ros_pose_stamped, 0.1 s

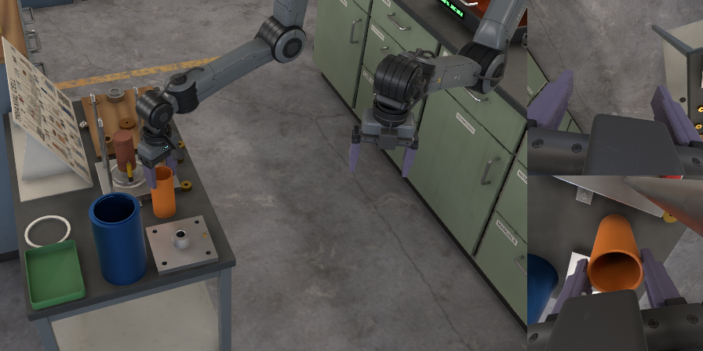R 285 -560 124, 0 0 -100, -84 54 0, 58. L 460 -55 382, 0 0 -100, 0 -100 0, 94. Base. Camera 1417 -209 1191, -74 -6 -67, -11 99 4
right_pose: {position: {x: 0.2846, y: -0.5600, z: 0.1241}, orientation: {x: -0.481, y: 0.877, z: 0.000, w: 0.000}}
right_gripper: {position: 0.0583}
left_pose: {position: {x: 0.4603, y: -0.0552, z: 0.3816}, orientation: {x: -1.000, y: 0.000, z: 0.000, w: 0.000}}
left_gripper: {position: 0.0940}
base: {forward: 0.0000, left: 0.0000, turn_left: 0.000}

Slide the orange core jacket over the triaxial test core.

right_pose: {position: {x: 0.2843, y: -0.5610, z: 0.1371}, orientation: {x: -0.481, y: 0.877, z: 0.000, w: 0.000}}
right_gripper: {position: 0.0495}
left_pose: {position: {x: 0.4603, y: -0.0552, z: 0.3817}, orientation: {x: -1.000, y: 0.000, z: 0.000, w: 0.000}}
base: {forward: -0.0001, left: 0.0000, turn_left: 0.000}
